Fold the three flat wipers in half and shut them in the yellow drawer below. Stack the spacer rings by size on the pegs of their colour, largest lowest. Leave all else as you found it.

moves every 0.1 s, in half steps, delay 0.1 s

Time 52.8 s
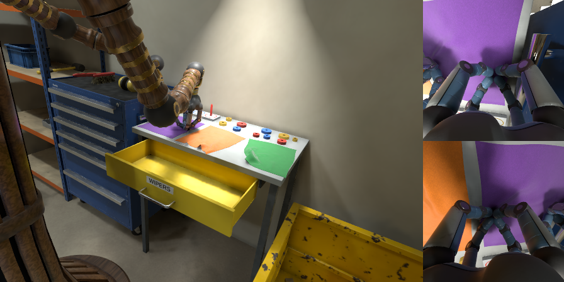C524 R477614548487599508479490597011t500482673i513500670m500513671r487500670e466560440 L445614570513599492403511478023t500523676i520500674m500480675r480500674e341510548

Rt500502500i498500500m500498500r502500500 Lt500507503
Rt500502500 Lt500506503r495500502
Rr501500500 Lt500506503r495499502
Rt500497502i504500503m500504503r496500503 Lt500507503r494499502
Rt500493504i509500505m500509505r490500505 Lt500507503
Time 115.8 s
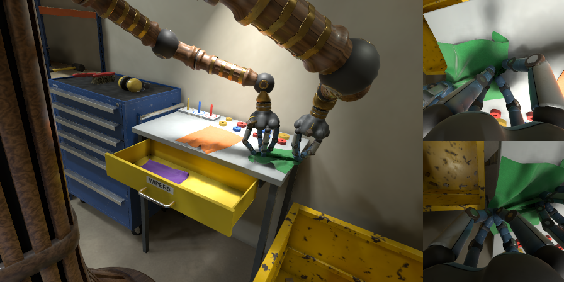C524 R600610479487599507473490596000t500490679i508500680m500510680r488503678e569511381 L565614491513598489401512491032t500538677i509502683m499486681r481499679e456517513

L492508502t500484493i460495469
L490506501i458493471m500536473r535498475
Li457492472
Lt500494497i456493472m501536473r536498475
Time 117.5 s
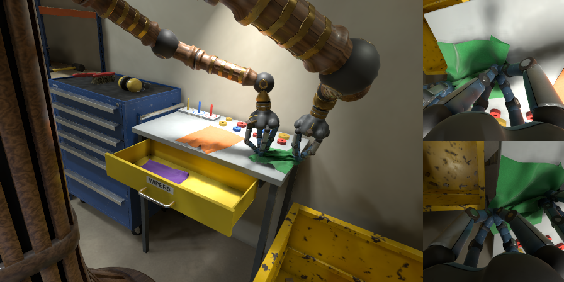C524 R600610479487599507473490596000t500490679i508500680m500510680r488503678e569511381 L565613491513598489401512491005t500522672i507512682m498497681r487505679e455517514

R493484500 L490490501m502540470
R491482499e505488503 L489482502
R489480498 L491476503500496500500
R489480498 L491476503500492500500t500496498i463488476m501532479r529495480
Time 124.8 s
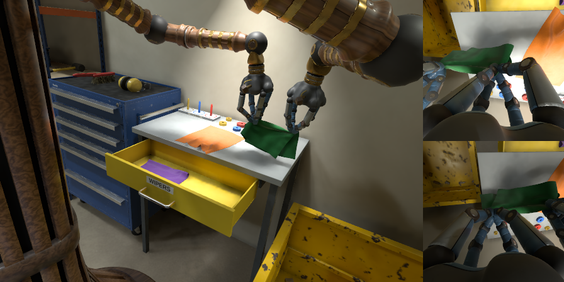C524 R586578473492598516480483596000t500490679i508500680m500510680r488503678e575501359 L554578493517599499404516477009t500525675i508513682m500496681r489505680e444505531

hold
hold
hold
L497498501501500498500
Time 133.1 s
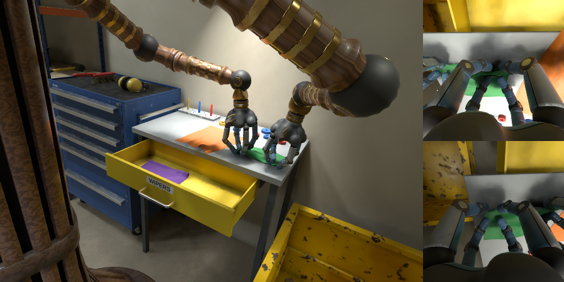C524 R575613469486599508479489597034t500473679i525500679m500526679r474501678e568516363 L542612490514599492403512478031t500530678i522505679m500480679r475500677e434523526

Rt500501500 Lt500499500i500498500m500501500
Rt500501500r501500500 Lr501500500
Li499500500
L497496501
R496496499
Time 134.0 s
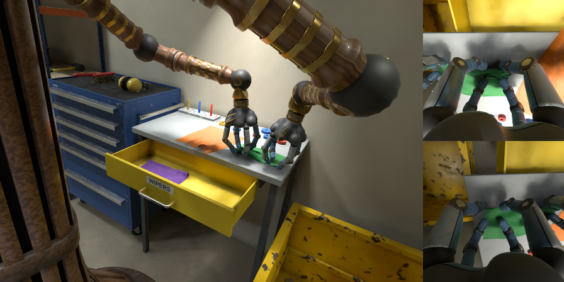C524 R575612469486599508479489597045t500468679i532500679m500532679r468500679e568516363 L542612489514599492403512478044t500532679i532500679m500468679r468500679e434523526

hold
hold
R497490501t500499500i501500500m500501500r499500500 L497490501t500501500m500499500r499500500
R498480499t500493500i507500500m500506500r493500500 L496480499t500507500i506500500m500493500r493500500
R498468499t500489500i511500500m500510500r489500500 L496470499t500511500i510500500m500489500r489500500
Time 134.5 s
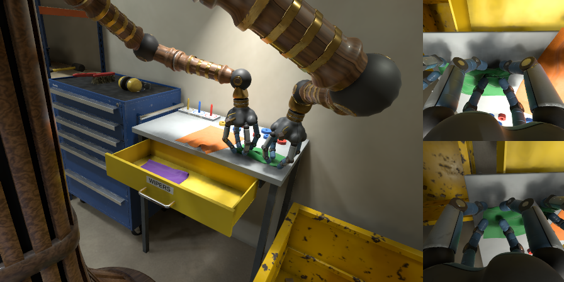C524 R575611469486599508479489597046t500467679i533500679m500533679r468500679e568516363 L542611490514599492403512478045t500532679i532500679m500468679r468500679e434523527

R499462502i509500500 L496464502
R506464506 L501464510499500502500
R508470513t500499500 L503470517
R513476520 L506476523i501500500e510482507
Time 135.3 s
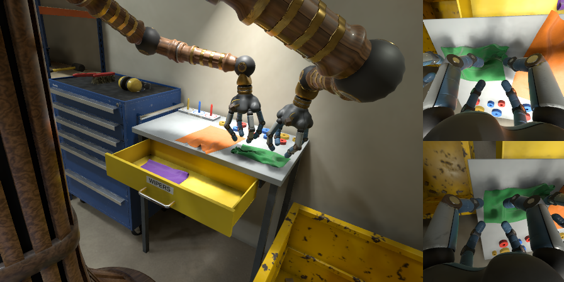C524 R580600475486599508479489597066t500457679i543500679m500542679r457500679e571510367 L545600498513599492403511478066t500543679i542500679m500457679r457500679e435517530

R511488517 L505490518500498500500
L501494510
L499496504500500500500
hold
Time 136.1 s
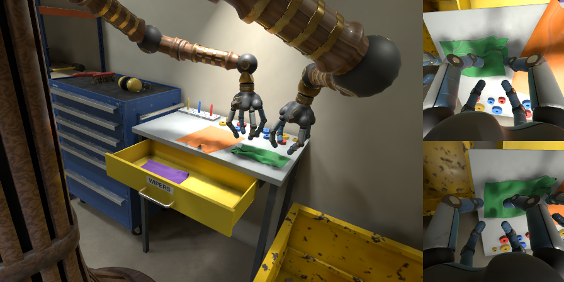C524 R583598478487599509479489597066t500457679i543500679m500542679r457500679e571509371 L547598501512599491403510480066t500543679i542500679m500457679r457500679e437515530

R502498501 L509508497500526500500
R503498499 L509508497501528498500
R503498499 L509510497501526498500
R502496501 L511510495500526500500e528490487
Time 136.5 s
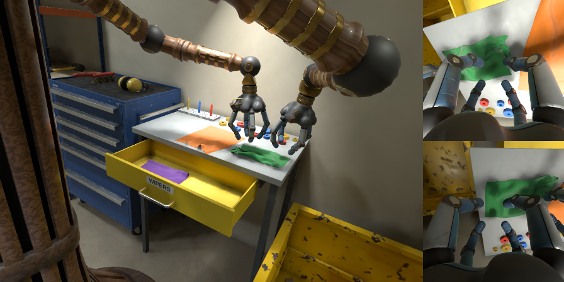C524 R584598478487599509479489597066t500457679i543500679m500542679r457500679e571509371 L550601500511599488401511499066t500543679i542500679m500457679r457500679e440514529

R502496501 L511508495500528500500
R503498499e502492511 L509508497501528498500
R503498499e501492513 L509508497501526498500
R503498499 L509508497500526500500
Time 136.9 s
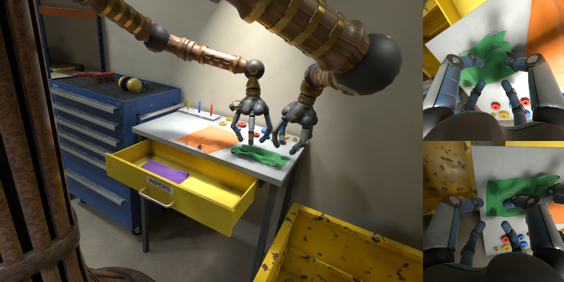C524 R585598478487599509479489597066t500457679i543500679m500542679r457500679e572508372 L553603499508599487403511520066t500543679i542500679m500457679r457500679e445513526

R501498498 L511510495500526500500
R501498498 L509516497500524500500
R502498501 L507520497501522498500
R502498501 L501526498
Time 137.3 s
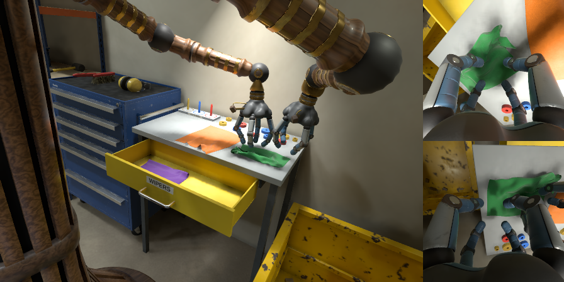C524 R586598478487599509479489597066t500457679i543500679m500542679r457500679e572508372 L555607498505599485408511539066t500543679i542500679m500457679r457500679e450512522

L498526499
L497516501500500500500
L496504499
hold
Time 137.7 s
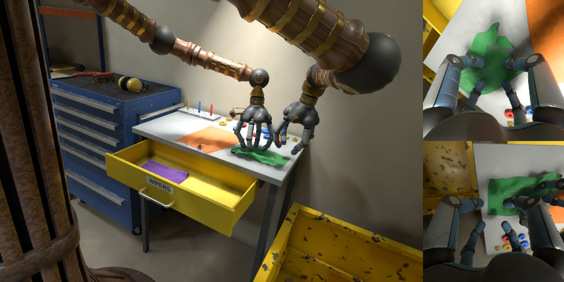C524 R587598479487599509479489597066t500457679i543500679m500542679r457500679e572508372 L556611498505599485410511542066t500543679i542500679m500457679r457500679e451514520

hold
L497498501
L497502501
L498504499
L497506498
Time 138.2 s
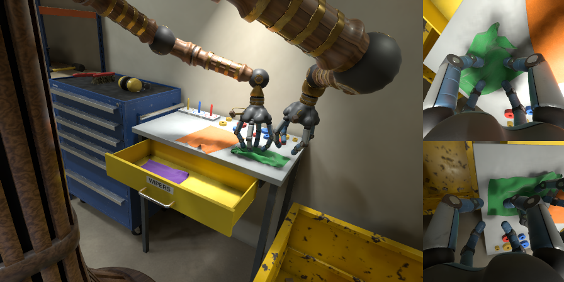C524 R587598479487599509479489597066t500457679i543500679m500542679r457500679e572507372 L556612498505599485410511542066t500543679i542500679m500457679r457500679e451514519

L497506498
L497506498
L498504499
hold
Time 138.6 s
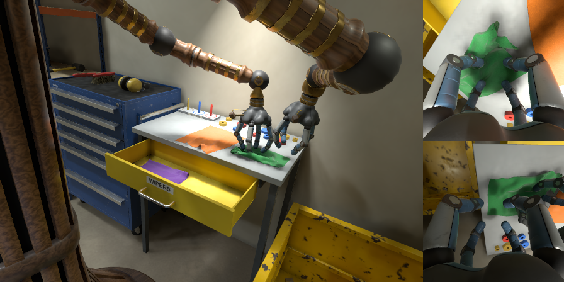C524 R587598479487599509479489597066t500457679i543500679m500542679r457500679e572507372 L556613498505599485410511542065t500543679i542500679m500457679r457500679e452515519

L498504499
hold
hold
L497504498
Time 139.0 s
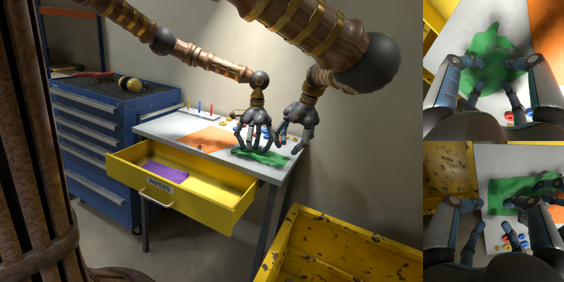C524 R587598479487599509479489597066t500457679i543500679m500542679r457500679e572508372 L556613498504599486410510542065t500543679i542500679m500457679r457500679e452515518

hold
Lr500501501
hold
Lt500498500i498500500m500503500r502501500
L497506501t500495500i496500500m500505500r505500500
L496506502i496500500m500505500
L495506504t500501500i495500500m500506500r505501500
L497506505t500502500i495500500m500506500r506501500
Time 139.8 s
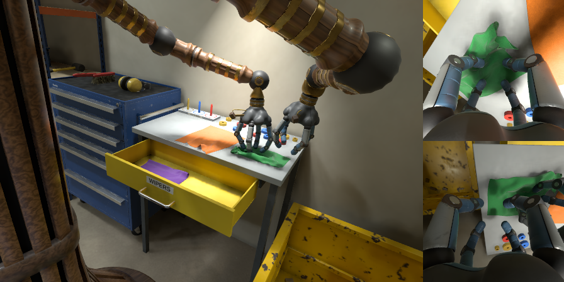C524 R587598478487599509479489597066t500457679i543500679m500542679r457500679e572508372 L556613498504599486410510542059t500540679i539500679m500461679r460499679e452515518

L497506505i495500500m500506500
L495506504i495500500m500506499r505501500
L492508504i495500500m500506500r505501500
L492508504i495500500m500505500r505501500
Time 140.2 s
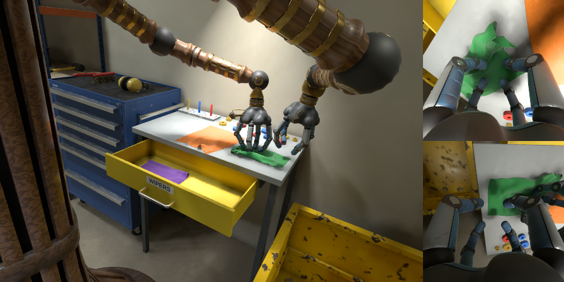C524 R587598478487599509479489597066t500457679i543500679m500542679r457500679e572508372 L556613499505599486410510542053t500540678i534500679m500468679r465499679e452515519

L492508504i495500500m500505500r505502500
L492508504i495500500m500506500r506502500
L492510504i495500500m500505500r506503500
L491510506i495500500m500505500r506503500
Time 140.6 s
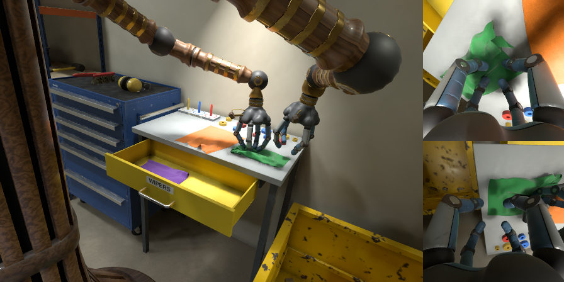C524 R587598478487599509479489597066t500457679i543500679m500542679r457500679e572508372 L555614500505599486410511542045t500539678i528500679m500474679r469497679e451515519

L489510505i495500500m500506500r506503500
L489510505i495500500m500506500r506503500
L491510506i494500500m500506500r506503500
L491510506i494500500m500506500r506504500
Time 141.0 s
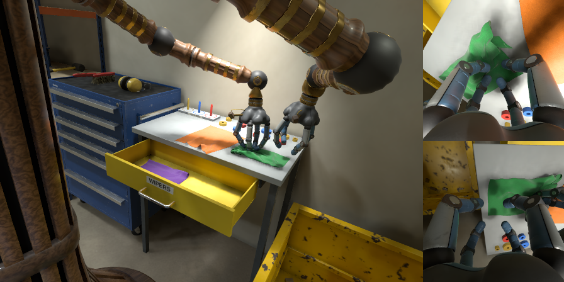C524 R587598478487599509479489597066t500457679i543500679m500542679r457500679e572508372 L555614501505599486410511542037t500538677i523500679m500481679r474496679e451515519

Li494500500m500506500r506504500
Li494500499m500507499r506504500
Li493500499m500507499r506503500
Li494500499m500507499r506503499
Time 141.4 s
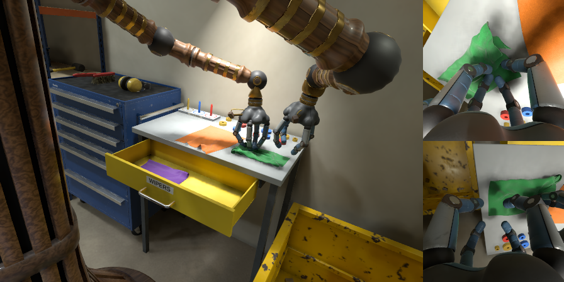C524 R587598478487599509479489597066t500457679i543500679m500542679r457500679e572508373 L555614502505599486410511542030t500537677i516500680m500488680r480497679e451515520

Li494499499m500508501r507503499
Li493499499m500508500r507503499
Li492499499m500506499r507503499
Li490499500m500502497r508501498
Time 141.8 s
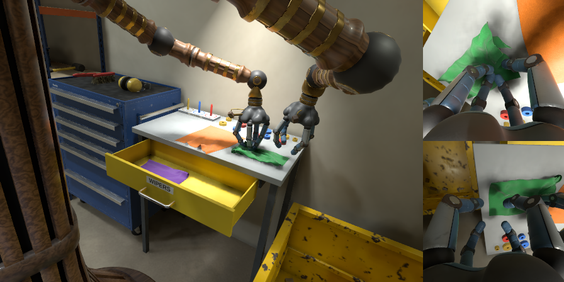C524 R587598478487599509479489597066t500457679i543500679m500542679r457500679e572508373 L555614502505599485410511542026t500539678i513501681m500493682r484499680e450515520

Lt500502501i494499497m500503498r505501498
Lt500491498i482499488m500519491r518501490
L493512503500500500500t500481492i470499476m501534480r530500479
L494508501t500475489i460499468m501544469r538499471
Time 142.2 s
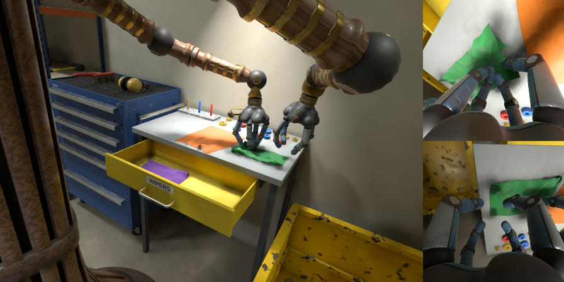C524 R587598478487599509479489597066t500457679i543500679m500542679r457500679e572508373 L554613502505599485410511542026t500539678i510501681m499493682r486501680e450515520

Li461496470m501543468r536495473
Lt500490495i460493473r531489477
Li460492474
L493506503t500490495i459492474r532489477
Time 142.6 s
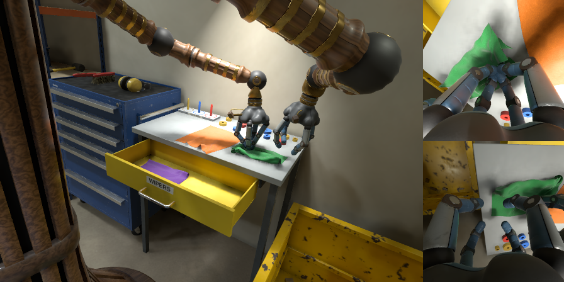C524 R587598478487599509479489597066t500457679i543500679m500542679r457500679e572508372 L555614502505599484410511542005t500524672i506508679m496499679r494511676e450516520

Li459493472
L497498501500500500500t500510506i497493499m506499501r498488503
Lt500506506i496494499r502487505
hold
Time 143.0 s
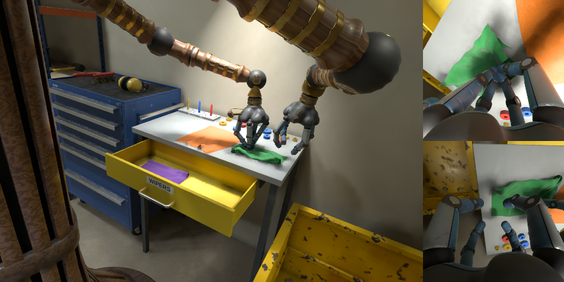C524 R587598479487599509479489597066t500457679i543500679m500542679r457500679e572508373 L554613502505599484410511542007t500526674i506505682m493499679r494513676e450515520

Lt500499502r505490501
Lt500497501
Lt500497501
Lt500496501i494499498
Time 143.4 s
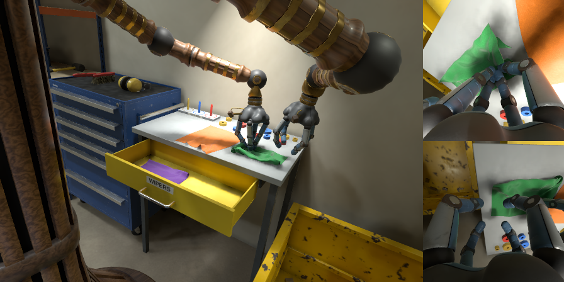C524 R587598479487599509479489597066t500457679i543500679m500542679r457500679e572508372 L555613502505599485410511542014t500526678i509501683m497492683r494507682e450515520

Lt500496501
Lt500495500m503505497
Lt500494500
Lt500493499r503494499
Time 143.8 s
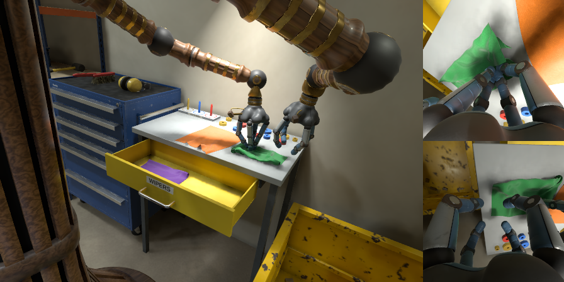C524 R587598479487599509479489597066t500457679i543500679m500542679r457500679e572507372 L555613502505599485410511542011t500522679i509500683m496491683r494506682e450515520

Lt500493499
Lt500492499
Lt500491499
Lt500490498
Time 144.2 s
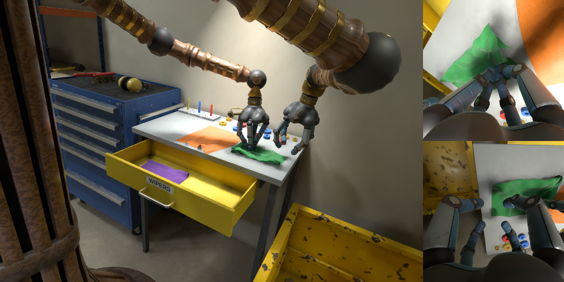C524 R587598478487599509479489597066t500457679i543500679m500542679r457500679e572507372 L554613502505599485410511542008t500519681i509500683m496492683r493506682e450515520

Lt500489497
Lt500488497
Lt500487496
Lt500487493i486500493m504516493r513496494
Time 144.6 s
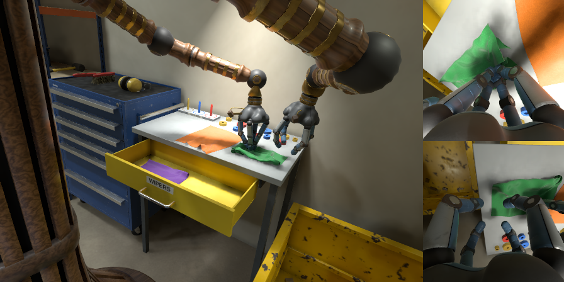C524 R587598479487599509479489597066t500457679i543500679m500542679r457500679e572508372 L554613502505599485410511542006t500516683i508500683m496490683r492504683e450515520

Lt500477486i470501483m504532482r529497483
Lt500469479i458501471m503546469r543498471
Lt500468478i456501468m504550465r546498467
hold
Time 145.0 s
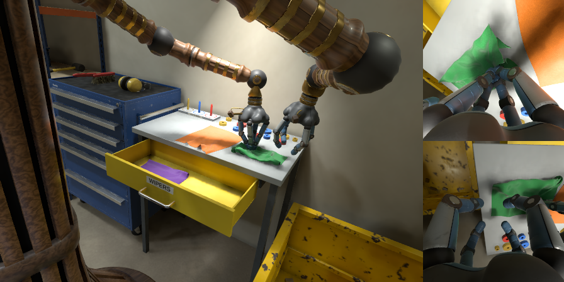C524 R587598479487599509479489597066t500457679i543500679m500542679r457500679e572508372 L555613502505599485410511542004t500513682i505499682m496490684r492502683e450515520

hold
hold
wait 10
L497488501
L496476502
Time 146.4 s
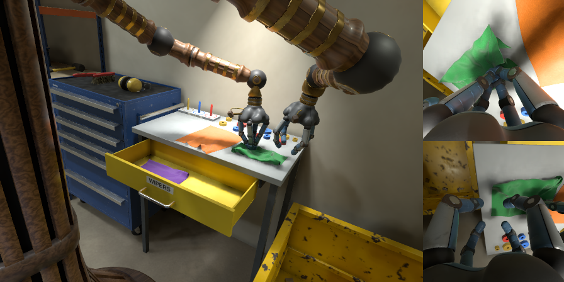C524 R587598479487599509479489597066t500457679i543500679m500542679r457500679e572508372 L554613502505599485410511542003t500512681i505499681m495490684r492502683e450515520

L492470504498492499500
L491472506497482498500t500469479
L491476506495478497500
L491480506495478497500
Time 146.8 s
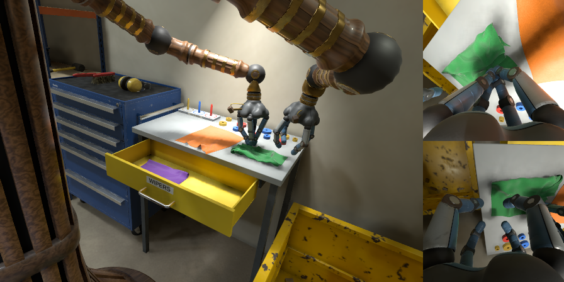C524 R587598478487599509479489597066t500457679i543500679m500542679r457500679e572508372 L554607503508598484407513533003t500512681i505499681m495490684r492502683e447515523

L493484507495476497500t500483490i480501488m505526485r524498486
L492484504495476497500i484501486m505522483r520498484e486500510
L491484506497476498500t500482490i483501486m505524483r521498484
L491484506497478498500t500481490i481502484m504525482r522499483
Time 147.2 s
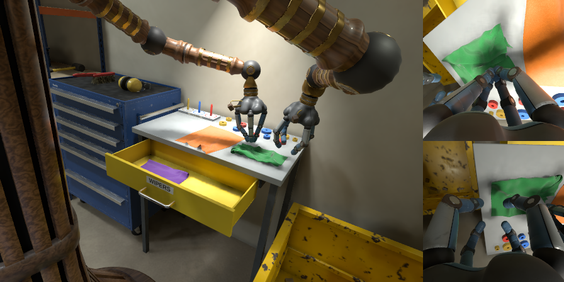C524 R587598479487599509479489597066t500457679i543500679m500542679r457500679e572507372 L553604505513598482402516516005t500512681i506498682m496488684r492501682e442515527

L492486504497482498500t500483490i482502486m505525483r520499485
L493490503497486498500t500490494i490503493m505516490r512499492
L494494501t500495497i496504497m505510494r505499496
Lt500495497r506499496
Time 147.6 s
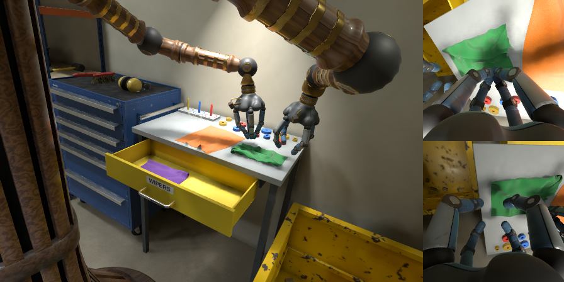C524 R587598479487599509479489597066t500457679i543500679m500542679r457500679e572507372 L552602506517597482402517503005t500511680i507497679m497486682r491499680e438516529

hold
Lr506499496
Rt500498500i502500500m500502500r498500500 Lt500495497m503510494
R492500504500498500500 L494498501t500505499i505504499m503500497r495500499
R487504508500496500500m500502500 L492496502500502500500t500520500i525504503m503481499r477500501
R482508512500492500500 L488496504t500527499i531503501m503472500r469500501
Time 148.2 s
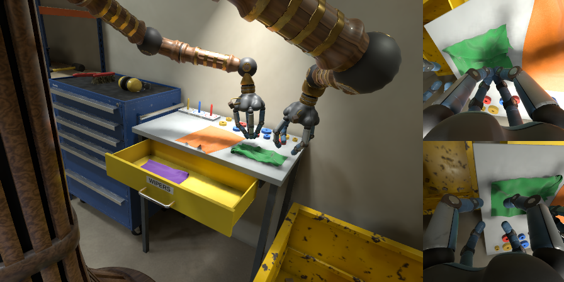C524 R586598479487599509478489597068t500456679i544500679m500544679r456500679e571508373 L552601506517597482402517503008t500513680i509499679m499485681r490499679e437517529

R477512516502490501500 L485496505502504501500t500523499i531500499m501471499r470500500
R475514520501490503500 L485496505502504501500t500516499m500482498
R476512518501490503500 L485494505502504501500m499492498
R478512519502490501500 L484496506502504501500i503500500m499498500
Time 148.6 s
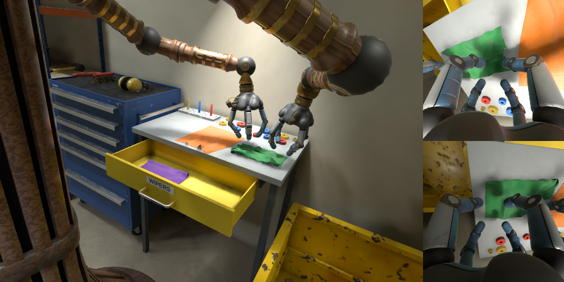C524 R582601482485598508472488595070t500455679i544500679m500544679r455500679e570509377 L550601507516597482402517505064t500541679i541501679m502457679r458499679e435516530

R478514519502488501500 L485496505502504501500t500501500m499500500r499501500
R480516516502490501500 L485494505502504501500i500499500r500501500
R483518511500492500500 L485494505502504501500t500499500
R488522507 L485496505
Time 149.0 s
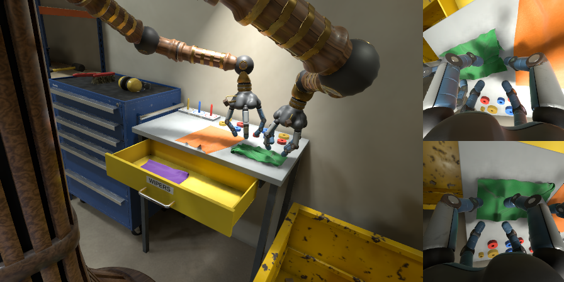C524 R579604486483598507465487593070t500455679i544500679m500545679r455500679e568511381 L547600508514598483402516508070t500545679i545501678m501455679r455499679e434516531

R492524504e492508519 L487496506500504500500i499500500m499501500r501500500
R496520502e493506517 L488496504
R497514501e493506514 L492496502501502503500
hold
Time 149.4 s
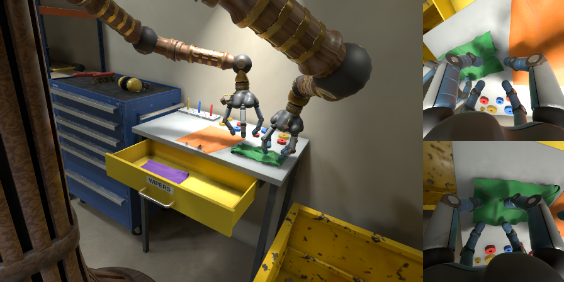C524 R577610488482598507463487592070t500455679i544500679m500545679r455500679e567513384 L544600509514598483402516511069t500544679i544500678m500456679r456500679e432516533

L497498498
hold
R497498498
L497498501
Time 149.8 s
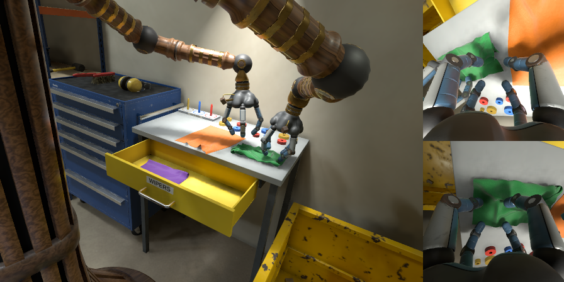C524 R577611488483598507463487592070t500455679i544500679m500545679r455500679e567513384 L544599509512598484402514512068t500544679i544500678m500456679r456500679e432516533

R497500501
R497502501
R496504499
R496504499
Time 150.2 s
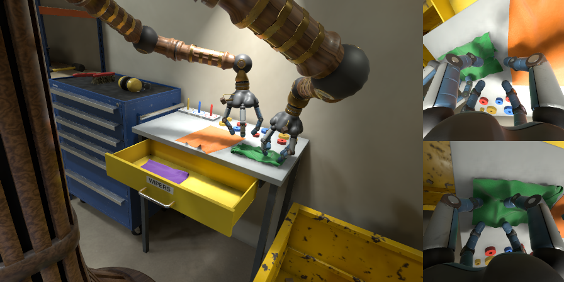C524 R577612488483598507463487592070t500455679i544500679m500545679r455500679e567514384 L544599509512598484402514512068t500544679i544500678m500456679r456500679e432516532

R496502499
R497502498
R498504499
R496504499
